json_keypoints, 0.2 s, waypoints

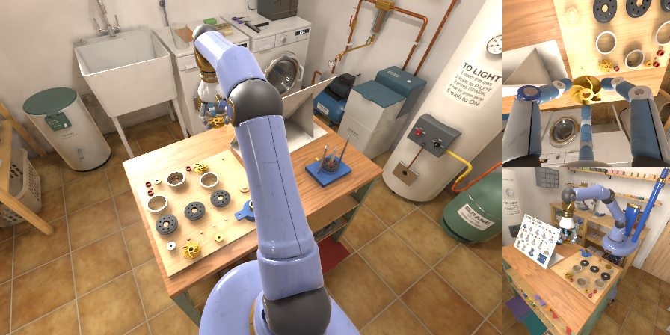R 642 -100 247, 1 1 -100, 58 81 1, 51, tips 0 -33 146, 29 17 147, -30 17 147. Base. Head -29 49. Camera 9 114 754, 58 -32 -75, -48 -88 0
{"arm": {"points": [641.1, -100.9, 366.5, 621.5, -128.7, 246.1, 663.0, -70.9, 247.0], "thumb": [0.0, -33.1, 146.4], "index": [29.1, 16.8, 146.8], "middle": [-29.5, 17.1, 146.5]}, "base": [0.0, 0.0, 0.000], "head": [-0.499, 0.849]}

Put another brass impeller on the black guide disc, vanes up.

{"arm": {"points": [594.3, -119.9, 382.1, 578.8, -141.7, 261.8, 611.2, -95.7, 262.5], "thumb": [0.0, -27.8, 144.9], "index": [20.8, 12.2, 144.3], "middle": [-21.2, 12.6, 144.1]}, "base": [0.0, 0.1, 0.000]}
